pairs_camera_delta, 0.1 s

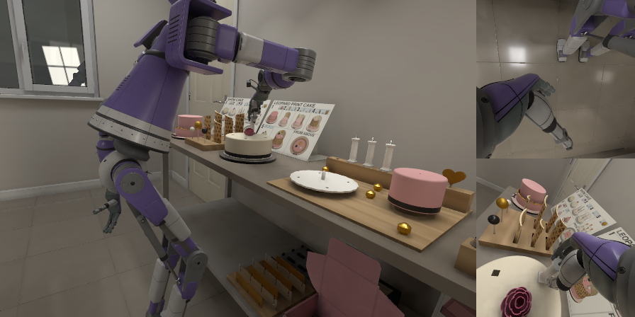R 72 -191 1245, -11 97 23, -19 -25 95, 37, tips 15 21 124, 24 73 125, 6 73 125, -10 40 63. L -570 266 1075, -24 59 -77, -20 -81 -56, 96, tips 15 12 123, 21 -106 124, 4 -106 125, -13 -107 122. Base. Camera 1079, 6 -97 -24

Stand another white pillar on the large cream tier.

R: position x=+0 y=-1 z=+0 grip=+1 thumb thumb_x=+0 thumb_y=+0 thumb_z=+0 index index_x=+0 index_y=+0 index_z=+0 middle middle_x=+1 middle_y=+1 middle_z=+1 ring ring_x=+0 ring_y=+0 ring_z=+2 | L: rotation rx=+0.1 ry=+0.1 rz=-0.1
